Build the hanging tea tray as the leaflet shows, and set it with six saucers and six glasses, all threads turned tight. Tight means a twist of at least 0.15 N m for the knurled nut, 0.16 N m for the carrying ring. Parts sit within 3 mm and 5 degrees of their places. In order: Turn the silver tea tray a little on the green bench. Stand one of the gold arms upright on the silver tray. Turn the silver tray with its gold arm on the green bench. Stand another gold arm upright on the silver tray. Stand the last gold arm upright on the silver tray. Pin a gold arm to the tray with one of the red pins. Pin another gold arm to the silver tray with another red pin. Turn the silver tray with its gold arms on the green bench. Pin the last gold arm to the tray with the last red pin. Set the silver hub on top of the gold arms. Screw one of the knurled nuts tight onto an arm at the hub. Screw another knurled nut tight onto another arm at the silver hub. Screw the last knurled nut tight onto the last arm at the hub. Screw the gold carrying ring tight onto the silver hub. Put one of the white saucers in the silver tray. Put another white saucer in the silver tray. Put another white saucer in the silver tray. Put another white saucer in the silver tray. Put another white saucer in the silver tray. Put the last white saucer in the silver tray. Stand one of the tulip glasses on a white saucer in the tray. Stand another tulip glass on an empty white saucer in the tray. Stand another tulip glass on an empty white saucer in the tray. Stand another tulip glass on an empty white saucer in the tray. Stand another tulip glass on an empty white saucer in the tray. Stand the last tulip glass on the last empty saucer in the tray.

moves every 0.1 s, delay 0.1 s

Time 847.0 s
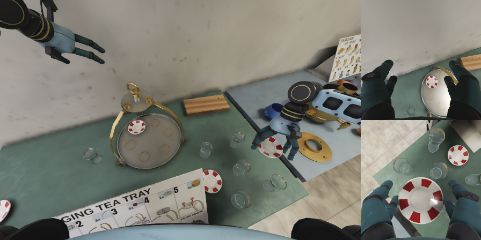C552 R588618302486591461406500533108t519438631i519562631m481553633r481447633e626550255 L419557358499576564600501501108t518562631i519438631m481441631r481559632e383544261 E500552

R499449499
R499464499
R499479499
R500490499
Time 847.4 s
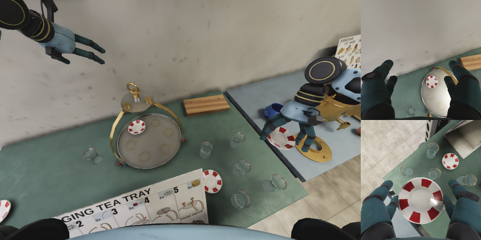C552 R588600302486591461405500533108t519438631i519562631m481553633r481447633e626547254 L419557358499576564600501501108t518562631i519438631m481441631r481559632e383544261 E500552

hold
hold
hold
hold
B500499506
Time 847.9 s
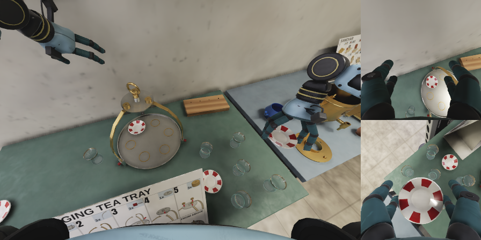C552 R588598302486591460405500533108t519438631i519562631m481553633r481447633e626546254 L419557358499576564600501501108t518562631i519438631m481441631r481559632e383544261 E500552

B500497517
B500495530
B501493542
B501491553
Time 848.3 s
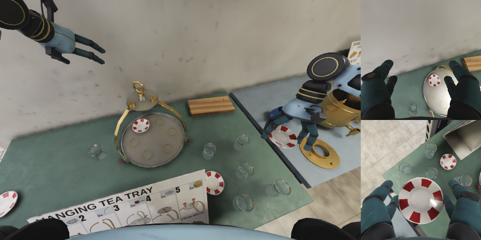C552 R588598302486591460405500533108t519438631i519562631m481553633r481447633e627546252 L419557358499576564600501501108t518562631i519438631m481441631r481559632e383544263 E500552

B501490562
B501489569
B501488574
B501487578
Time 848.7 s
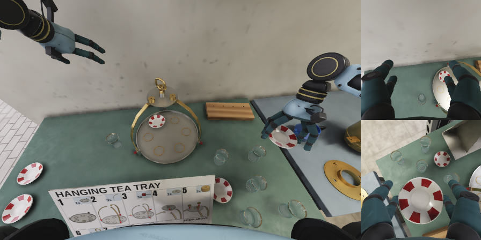C552 R588598302486591460405500533108t519438631i519562631m481553633r481447633e626546254 L419557358499576564600501501108t518562631i519438631m481441631r481559632e383544261 E500552

B501487579
B501488578
B501488575
B502488570
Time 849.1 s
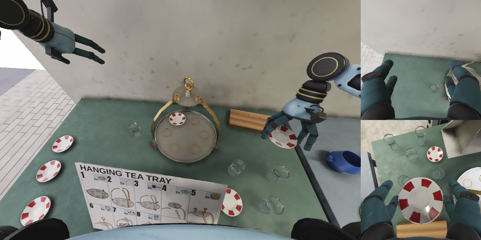C552 R588598302486591460405500533108t519438631i519562631m481553633r481447633e626546254 L419557358499576564600501501108t518562631i519438631m481441631r481559632e383544261 E500552

B501490563
B501492553
B500493543
B500494531
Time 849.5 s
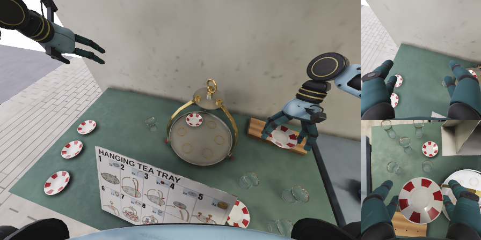C552 R588598302486591460405500533108t519438631i519562631m481553633r481447633e626546254 L419557358499576564600501501108t518562631i519438631m481441631r481559632e383544261 E500552

B500497519
hold
hold
hold
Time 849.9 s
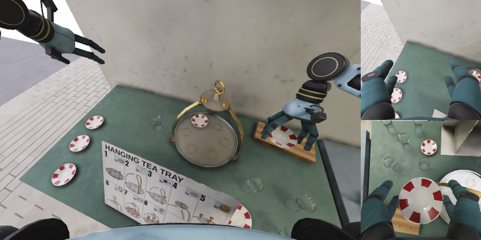C552 R588598302486591460405500533108t519438631i519562631m481553633r481447633e626546254 L419557358499576565600501501108t518562631i519438631m481441631r481559632e383544261 E500552

hold
hold
R499501505500504500500
R496504514501508500500
R493510528501516499500
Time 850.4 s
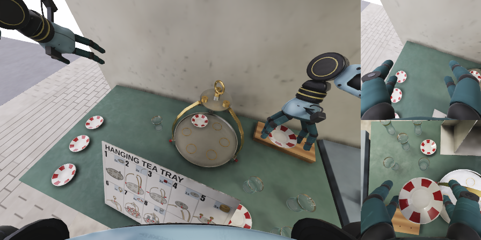C552 R587598303486591460406500534108t519438631i519562631m481553633r481447633e626546254 L419557358499576564600501501108t518562631i519438631m481441631r481559632e383544261 E500552

R490517540501522499500
R488526552502529499500
R486533561502534499500
R485540564503537499500e476505541
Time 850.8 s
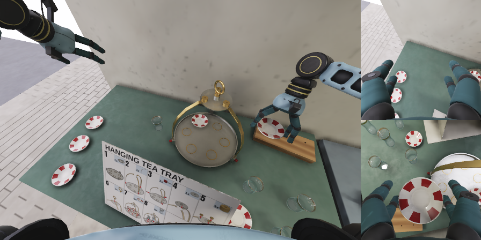C552 R584604316477591465417501556108t519438631i519562631m481553633r481447633e623546262 L419557358499576564600501501108t518562631i519438631m481441631r481559632e383544261 E500552

R484544565503538500500
R485547564503538500500
R485549562502537500500
R485549558501535501500
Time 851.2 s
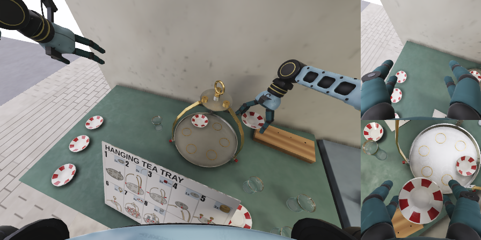C552 R579618338465591478447501585108t519438631i519562631m481553633r481447633e614549275 L419557357499576564600501501108t518562631i519438631m481441631r481559632e383544261 E500552

R483548553501533501500
R479543542501527501500
R475537530501521500500
R471529516501514500500
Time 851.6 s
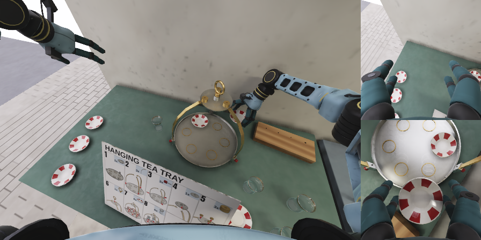C552 R573633354459590490479501598108t519438631i519562631m481553633r481447633e602558286 L419558357499576564600501501108t518562631i519438631m481441631r481559632e383544261 E500552

R467522505e485508508
R465517498
R464514495
R467513494
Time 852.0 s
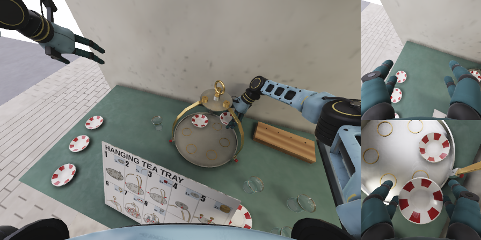C552 R563640357458591494487501599108t519438631i519562631m481553633r481447633e596562290 L419557357499576564600501501108t518562631i519438631m481441631r481559632e383544261 E500552

R470511494501500500500
R477508495
R484505496
R491503497
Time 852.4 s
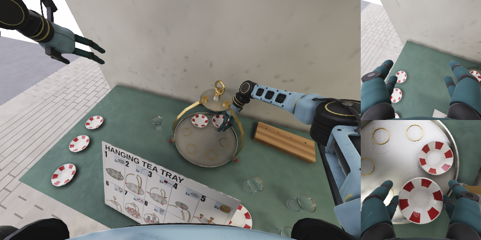C552 R554645356458591494488500599108t519438631i519562631m481553633r481447633e594563291 L419557357499576564600500501108t518562631i519438631m481441631r481559632e383544261 E500552

hold
hold
R500499498
hold
hold
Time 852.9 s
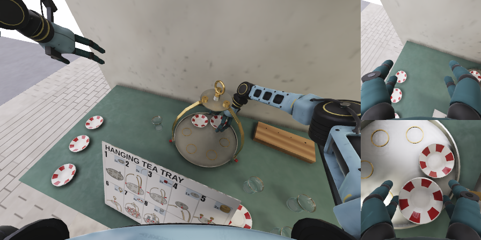C552 R551646355458591495488500599108t519438631i519562631m481553633r481447633e594564291 L419557357499576564600500501108t518562631i519438631m481441631r481559632e383544261 E500552

hold
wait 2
R500502499
R500506499
R500510499
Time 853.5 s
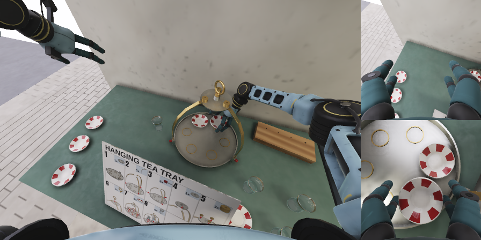C552 R551646355458591495488500599108t519438631i519562631m481553633r481447633e594564291 L419557357499576564600500501108t518562631i519438631m481441631r481559632e383544261 E500552

R501514498500500501500
R501513498
R501511498
R500507499
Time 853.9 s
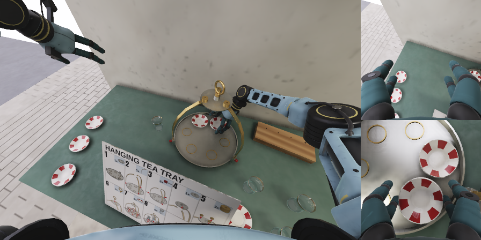C552 R551650355457590494488500599108t519438631i519562631m481553633r481447633e592567291 L419557357499576564600500501108t518562631i519438631m481441631r481559632e383544261 E500552

R500503499
hold
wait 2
R500500499
R500502499
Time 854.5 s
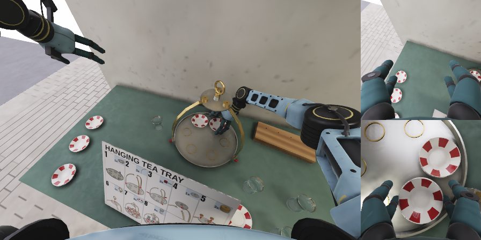C552 R551652355457590494488500599108t519438631i519562631m481553633r481447633e591568291 L419557357499576564600500501108t518562631i519438631m481441631r481559632e383544261 E500552

R499503498
R499503498500501500500
hold
hold
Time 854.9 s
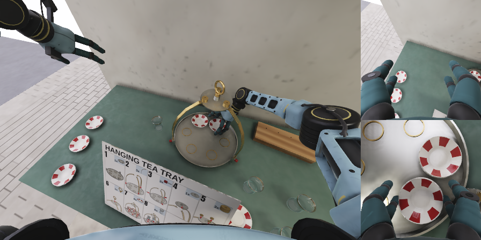C552 R551653355457590495488500599108t519438631i519562631m481553633r481447633e591569291 L419557357499576564600500501108t518562631i519438631m481441631r481559632e383544261 E500552

hold
Rm500505500r500495500
hold
Rm500505500r500495500
Rm500506499r500495499
Rm500503499r500498499
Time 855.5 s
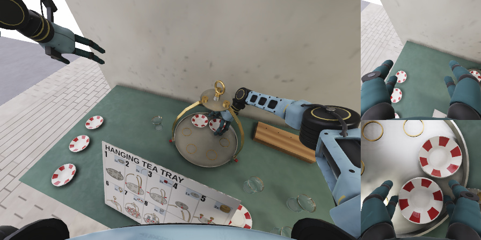C552 R551653355457590495489500599108t519438631i519562631m481557633r481442633e591569291 L419557357499576564600500501108t518562631i519438631m481441631r481559632e383544261 E500552

Rm500501499r500500499
Rm500500499r500501499
Rm500499499
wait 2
R500496499 L496498496498503502500m500497500r500503500
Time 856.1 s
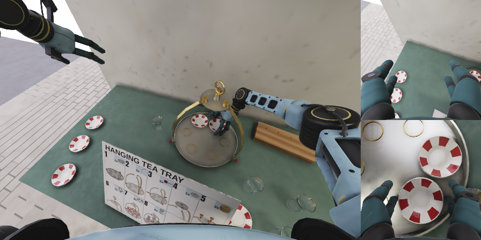C552 R551653355457590495489500599108t519438631i519562631m481559632r481441631e591569291 L419557357499576564600500501108t518562631i519438631m481441631r481559632e383544261 E500552

R501493499 L490496492495507504500
R502487499 L480496486490514507500
R504482499e505489501 L471498480486520509500
R508478500500499500500e506487500 L462503475482528510500
